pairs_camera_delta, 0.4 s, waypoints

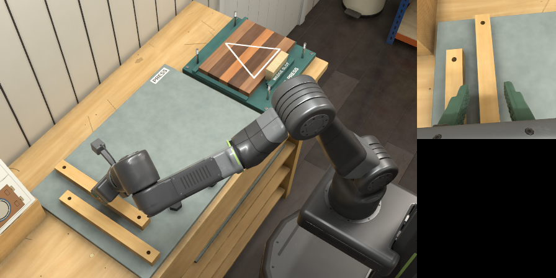R -256 113 1254, -47 21 86, 57 -66 48, 46. Base. Camera 1175, 0 -59 -81

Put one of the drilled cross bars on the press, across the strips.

position x=-20 y=+13 z=+44 rotation rx=+2.9 ry=-3.1 rz=+2.3 | base forward=+0 left=+0 turn_left=+0.0
